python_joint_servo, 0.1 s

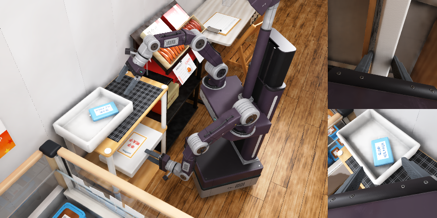R joints -11 29 58 0 54 -1, 632 -72 926, 63 13 -77, 21 -98 0, 100. L joints 6 113 63 128 88 -86, 544 34 454, 70 -72 0, 0 0 100, 49. Torso joints 377. Camera 726 1030 1855, -19 -68 -71, -96 26 1
right.servo_j([-0.197, 0.498, 1.011, 0.007, 0.938, -0.013])
right.gripper.move(0.100)
left.servo_j([0.109, 1.967, 1.101, 2.234, 1.527, -1.508])
left.gripper.move(0.049)
torso.move(0.377)

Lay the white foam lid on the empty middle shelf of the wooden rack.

right.servo_j([-0.197, 0.497, 1.013, 0.008, 0.936, -0.014])
left.servo_j([0.105, 2.006, 1.037, 2.243, 1.508, -1.489])
left.gripper.move(0.043)
